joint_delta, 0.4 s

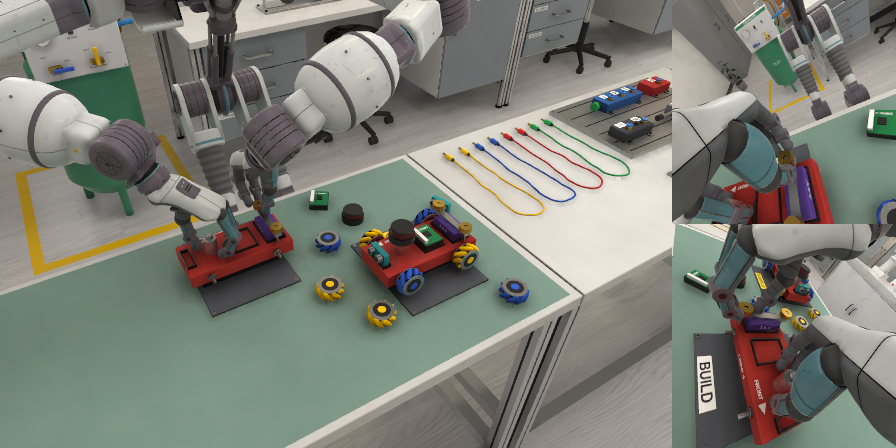R joints 86 78 -79 124 78 -42 -5, 563 -283 76, -1 0 -100, 65 76 0, 38, tips 21 29 153, 34 87 155, 9 87 154. L joints 118 9 -108 90 -48 76 80, 523 -157 108, -3 0 -100, 98 18 -3, 22, tips 22 -36 153, 33 -79 154, 9 -79 155. Torso joints 452. Base. Camera 1369 -455 780, -67 38 -64, 50 86 -1

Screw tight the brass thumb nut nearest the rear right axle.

R493497494495491508498503t499499501i501505501m500500500 L569596417642492133874514t500506500i501493500m500493500 B500500500
